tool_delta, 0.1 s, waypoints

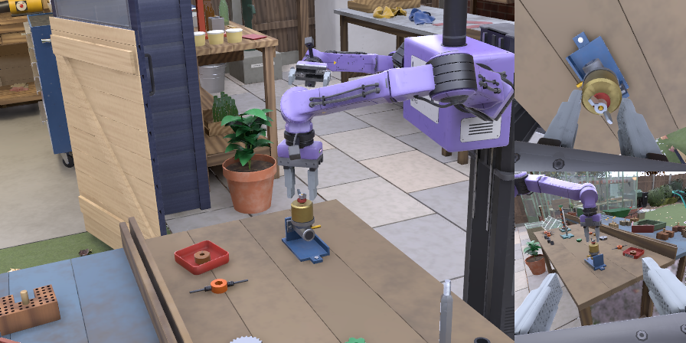R 123 483 1985, -19 7 -98, -98 -11 18, 94. L 66 616 1441, 0 100 0, -93 0 36, 43. Camera 1543, -2 36 93, 100 6 0

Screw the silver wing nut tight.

R500500501500500500500 L500501500500500501457
